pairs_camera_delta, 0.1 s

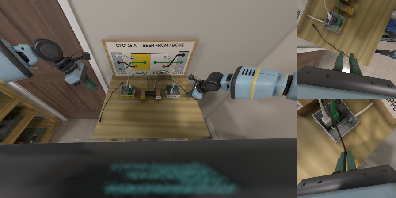R 271 -31 672, -21 25 95, 47 -82 32, 7. L -276 -62 506, 34 51 79, 22 77 -59, 18. Base. Head -1 52. Camera 556, 0 -61 -79

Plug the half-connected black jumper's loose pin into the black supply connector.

R: position x=-7 y=-29 z=-20 rotation rx=-1.0 ry=-8.7 rz=+1.1 grip=-7 | L: position x=+0 y=+0 z=+0 | base forward=+0 left=+0 turn_left=+0.0
